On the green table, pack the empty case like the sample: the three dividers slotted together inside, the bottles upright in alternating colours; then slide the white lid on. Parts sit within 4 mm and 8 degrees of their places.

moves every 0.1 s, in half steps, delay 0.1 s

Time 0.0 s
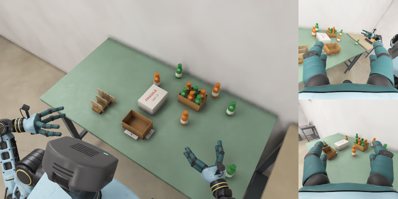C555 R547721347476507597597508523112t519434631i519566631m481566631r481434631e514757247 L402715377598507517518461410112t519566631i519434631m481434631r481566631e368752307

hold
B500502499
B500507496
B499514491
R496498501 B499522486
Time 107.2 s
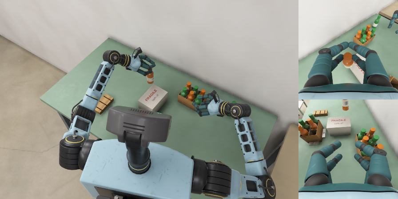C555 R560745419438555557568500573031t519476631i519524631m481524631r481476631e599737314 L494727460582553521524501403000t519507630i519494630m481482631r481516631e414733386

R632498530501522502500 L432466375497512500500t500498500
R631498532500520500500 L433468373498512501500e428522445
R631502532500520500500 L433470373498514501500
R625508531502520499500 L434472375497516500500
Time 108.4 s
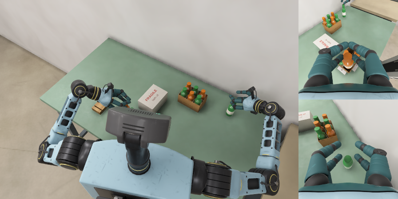C555 R603751430455553572585500553031t519476631i519524631m481524631r481476631e601734320 L467734410585553503504500400000t519507631i519493630m481482631r481516631e389745350

L497524497500502500500
hold
hold
R499498498
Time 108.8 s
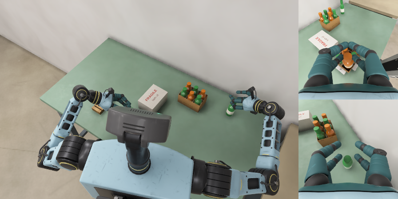C555 R603751430455553572585500553031t519476631i519524631m481524631r481476631e601734320 L467738409585553502502500400000t519507631i519493630m481482631r481516631e389746349

hold
hold
hold
hold
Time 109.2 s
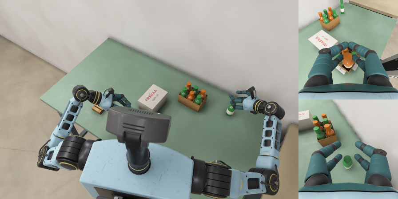C555 R603751430455553572585500553031t519476631i519524631m481524631r481476631e601734320 L467738409585553502502500400000t519507631i519493630m481482631r481516631e389746349

hold
hold
hold
hold
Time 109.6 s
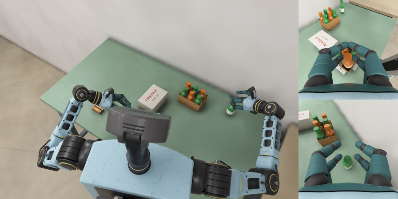C555 R603751430455553572585500553031t519476631i519524631m481524631r481476631e601734320 L467738409585553502502500400000t519507631i519493630m481482631r481516631e389746349

hold
hold
hold
hold
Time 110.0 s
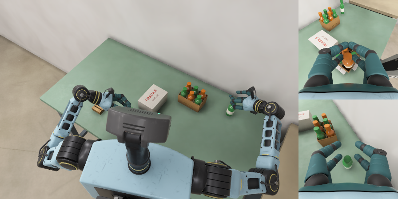C555 R603751430455553572585500553031t519476631i519524631m481524631r481476631e601734320 L467738409585553502502500400000t519507631i519493630m481482631r481516631e389746349

hold
hold
hold
hold
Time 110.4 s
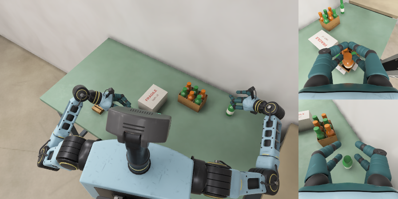C555 R603751430455553572585500553031t519476631i519524631m481524631r481476631e601734320 L467738409585553502502500400000t519507631i519493630m481482631r481516631e389746349

hold
hold
hold
hold
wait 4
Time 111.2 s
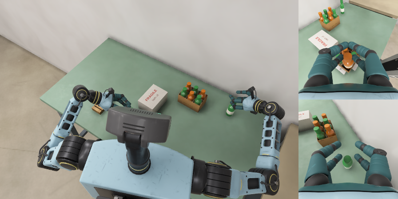C555 R603751430455553572585500553031t519476631i519524631m481524631r481476631e601734320 L467738409585553502502500400000t519507631i519493630m481482631r481516631e389746349

hold
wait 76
R498506494 L497500500
R498516491
R496526493 L497502500
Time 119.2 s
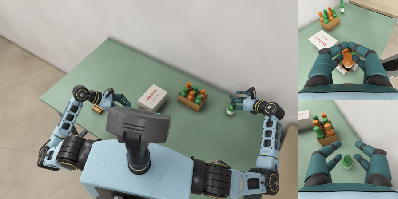C555 R603752430455553572585500553031t519476631i519524631m481524631r481476631e601734319 L467739410585553502502500400000t519507631i519493630m481482631r481516631e389746349

R498530494 L497502500
R497524497 L497504500
L496504501
L497506500
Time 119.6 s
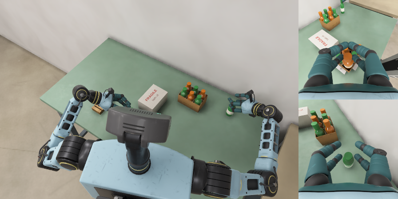C555 R603757429455553572585500553031t519476631i519524631m481524631r481476631e600735319 L467739410585553502502500400000t519507631i519493630m481482631r481516631e389746348

L497508500
L499512498
L499512498
hold
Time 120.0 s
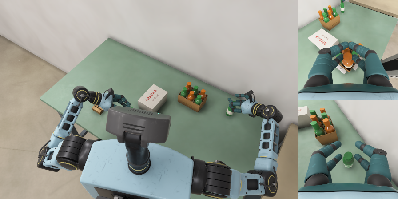C555 R603757429455553572585500553031t519476631i519524631m481524631r481476631e600735319 L466741410585553502502500400000t519507631i519493630m481482631r481516631e389746348

L497504497
hold
hold
hold
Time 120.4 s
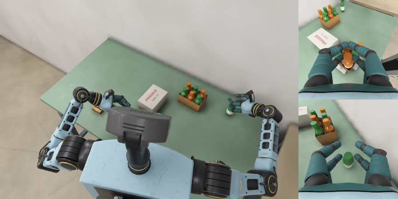C555 R603757429455553572585500553031t519476631i519524631m481524631r481476631e600735319 L466742410585553502503500400000t519507631i519493630m481482631r481516631e389746347

hold
hold
hold
hold
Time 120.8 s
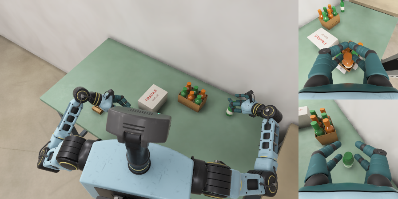C555 R603757429455553572585500553031t519476631i519524631m481524631r481476631e600735319 L466742410585553502503500400000t519507631i519493630m481482631r481516631e389746347

hold
hold
hold
hold
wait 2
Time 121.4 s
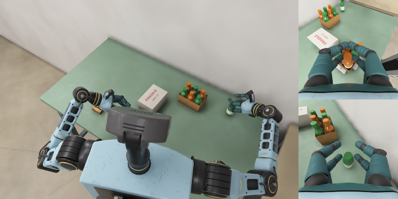C555 R603757429455553572585500553031t519476631i519524631m481524631r481476631e600735319 L466742410585553502503500400000t519507631i519493630m481482631r481516631e389746347

hold
hold
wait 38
L500516497
L500536497
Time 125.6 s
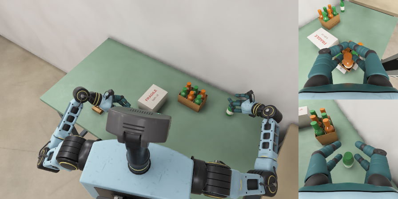C555 R603757429455553572585500553031t519476631i519524631m481524631r481476631e600735319 L466742410585553502503500400000t519507631i519493630m481482631r481516631e389746347

L500558497e511514475
L500566497e514516473
L499558498
L499542498
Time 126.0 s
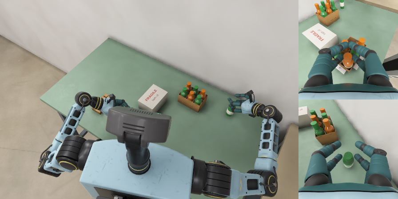C555 R603757429455553572585500553031t519476631i519524631m481524631r481476631e600735319 L467753410585553502502500400000t519507631i519493630m481482631r481516631e391749342

L497522497
hold
hold
hold
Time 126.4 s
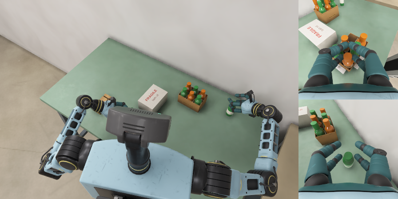C555 R603757429455553572585500553031t519476631i519524631m481524631r481476631e600735319 L467756410585553502503500400000t519507631i519493630m481482631r481516631e391749341

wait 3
L498500501
hold
hold
L499498498
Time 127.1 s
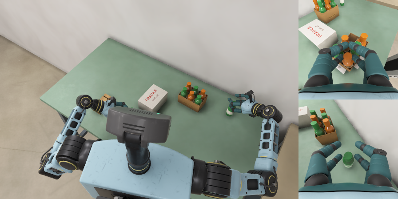C555 R603757429455553572585500553031t519476631i519524631m481524631r481476631e600735319 L467756410585553502503500400000t519507631i519493630m481482631r481516631e391749342

hold
hold
hold
hold
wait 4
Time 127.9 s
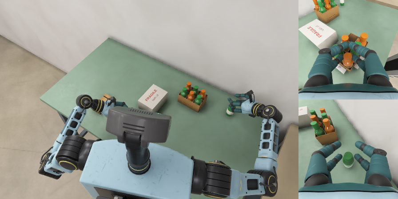C555 R603757429455553572585500553031t519476631i519524631m481524631r481476631e600735319 L467756410585553502503500400000t519507631i519493630m481482631r481516631e391749342

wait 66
R499500498t500506500i500496500m500494500r500505500 Lt500499499i500502499m500505498r500495499
R499502498 Lt500504500i500497500m500503499r500498499
Rt500506500i500496500m500494500r500505500 Lt500512501i500489501m500498500r500504500
Rt500506500i500496500m500494500r500505500 Lt500515501i500484501m500495500r500507500
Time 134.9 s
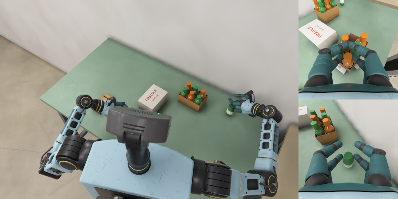C555 R603757429455553572585500553023t519482631i519521631m481519631r481480631e600736319 L467756410585553502503500400001t519509631i519492630m481481631r481517631e391749342

R500500497t500506500i500496500m500494500r500505500 Lt500512500m500495500
Rt500506500i500496501m500499500r500501500
Rt500506499i500496500m500500499r500500499
Rt500506500i500495500r500500499 L499496498
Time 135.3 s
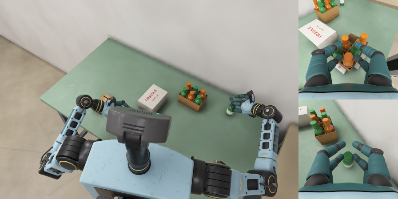C555 R603757429455553572585500553011t519489631i519516631m481518632r481481632e600736319 L467756410585553502503500400029t519523631i519478631m481477631r481523631e391749342

Rt500505500i500495500 L499482498
Rt500504500i500495500 L497464500500498500500
R499498498t500503500i500495500 L493446511498486501500
Ri500495500 L488438529500472503500
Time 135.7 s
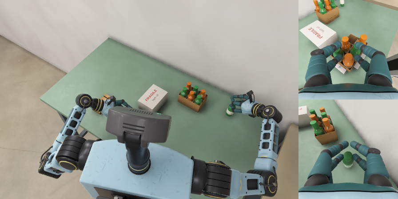C555 R603757429455553572585500553000t519495631i519511631m481518631r481481631e600736319 L466752411585553503503500400030t519523631i519477631m481476631r481524631e391748343

Ri500495500 L479434559500464503500
Rt500502499i500498499m500498499r500502499 L471432587500462503500e501484557
Rt500504498i500495497m500494498r500505498 L463434609500466503500e504478577
R497496500r500505499 L460438617500468503500e507472583
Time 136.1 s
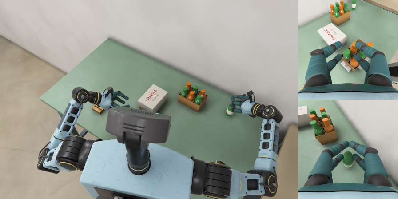C555 R603757429455553572585500553000t519495631i519509632m481518631r481481631e600736319 L463741422581555519523500403030t519523631i519477631m481476631r481524631e390745351

R493484498500494500500r500505499 L460442617500468503500e507466580
R485470494500486500500t500504499i500495498e500494516 L462446610500468503500e508466572
R457458489500476500500 L468456589500470503500
R426452483500470500500 L476468565503476503500
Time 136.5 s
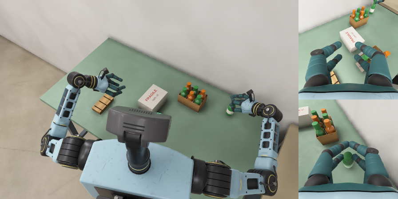C555 R601755429452553570582500557000t519496631i519509631m481517631r481482631e600735320 L456731442576557532540499408030t519523631i519477631m481476631r481524631e391740364

R398454478500470500500 L485482536
R382458474500472500500t500503498i500495498
R375464472498474501500
R372468472500474503500t500502498i500496498
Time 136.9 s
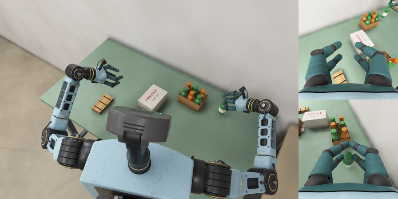C555 R584747426441554561572500570000t519496631i519509631m481517631r481482631e600735319 L454728449572558539547500412030t519523631i519477631m481476631r481524631e391738367

R372472472500472503500 L499500498
R370474473501468502500e484514518
R370472473501468502500e482514528
R370470473501468502500e480514535
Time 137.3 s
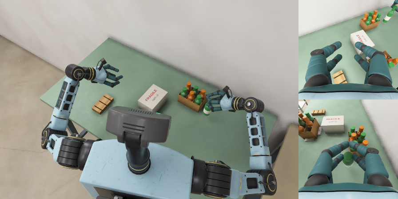C555 R563743421432553550560500580000t519496630i519509631m481517631r481482631e598737321 L454728449572557539547501412030t519523631i519477631m481476631r481524631e391738367

R370470473500468500500e479512541
R370472473498468501500
R370472473498466501500
R370472473501466502500t500502499
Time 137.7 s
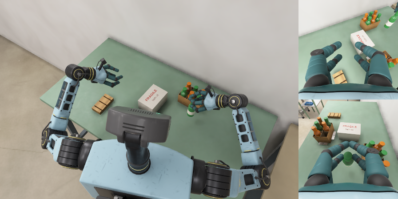C555 R541738417424554537544500590000t519496630i519509631m481517631r481482631e595738328 L454728449572557539547501412030t519523631i519477631m481476631r481524631e391738367

R370470473501468502500
R370470473501468502500
R370470473501468502500
R370472473500468500500
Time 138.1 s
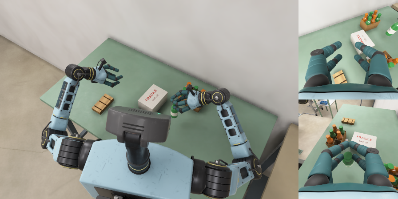C555 R519734412418553522526500596000t519496630i519509631m481517631r481482631e588739338 L454728449572557539547501412030t519523631i519477631m481476631r481524631e391738367

R370476473498470501500e436502567
R376482473498472501500e432502562
R393504478501470502500
R416524481501470502500
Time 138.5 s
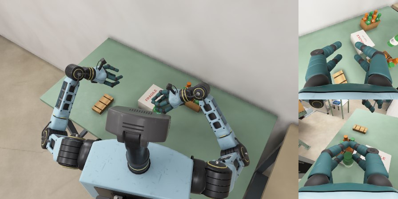C555 R497731408416554507509501600000t519496630i519509631m481517631r481482631e578739349 L454729449572557539547501412030t519523631i519477631m481476631r481524631e391738367

R450540487501478502500
R478544492i500497498
R493532495t500502499
R500518497
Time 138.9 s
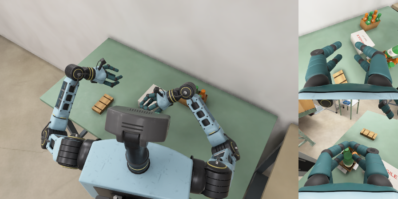C555 R488737406415553497497501600000t519496630i519509630m481517631r481482631e574741350 L453729449572557539547500412030t519523631i519477631m481476631r481524631e391738367

Ri500497499
hold
hold
hold
